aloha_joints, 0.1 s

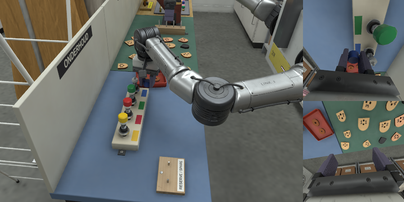R joints 112 43 -93 95 -73 100 -126, 528 -228 242, 0 0 -100, 0 -100 0, 94. L joints 85 27 -77 85 84 -100 134, 588 125 99, 0 0 -100, 98 -22 0, 28. Torso joints 183. Camera 497 900 608, 8 -79 -61, -99 -10 1
[1.479, 0.469, -1.338, 1.479, 1.472, -1.753, 2.345, 0.30, 1.946, 0.749, -1.619, 1.666, -1.276, 1.750, -2.204, 1.00, 0.183]

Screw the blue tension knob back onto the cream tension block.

[1.514, 0.405, -1.326, 1.360, 1.474, -1.776, 2.732, 0.00, 1.945, 0.750, -1.620, 1.667, -1.276, 1.749, -2.204, 1.00, 0.184]
